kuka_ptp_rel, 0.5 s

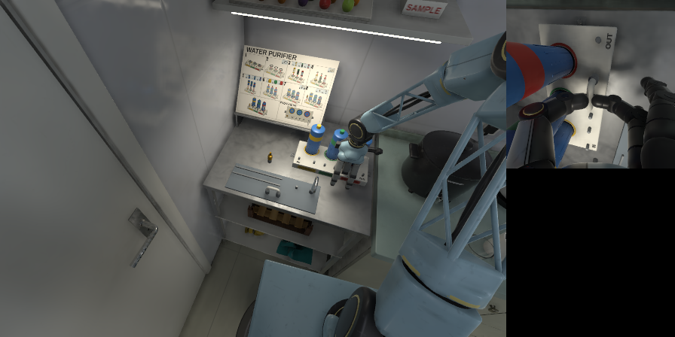R joints 18 40 24 116 -49 23 -133, 693 -3 880, 19 -4 -98, -98 5 -19, 3, tips 0 -15 157, 30 95 176, 0 11 160, -30 95 176. Torso joints 533. Base. Camera 9 222 1675, 57 15 -81, 25 -97 0

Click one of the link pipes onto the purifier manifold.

PTP_REL {A1 -0.05, A2 0.35, A3 -0.06, A4 -0.23, A5 -0.08, A6 0.09, A7 0.04}
GRIP(0.0)
SET_middle({middle_x 0.0, middle_y 0.2, middle_z 1.9})
